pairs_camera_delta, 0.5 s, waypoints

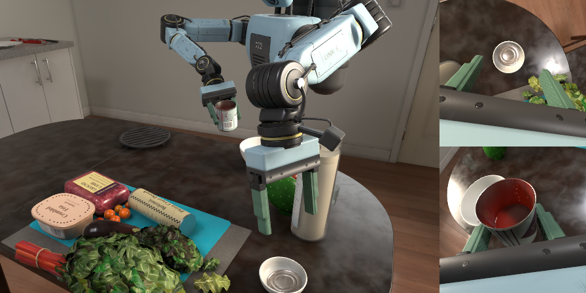R 23 -90 1012, 30 85 -44, -95 24 -19, 64. L 111 111 523, 13 97 21, -85 22 -48, 88. Camera 483, 0 -90 -43

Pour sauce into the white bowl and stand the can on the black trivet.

R: position x=-120 y=-16 z=+41 rotation rx=-5.3 ry=+4.5 rz=+5.6 grip=-10 | L: position x=+0 y=+0 z=+0
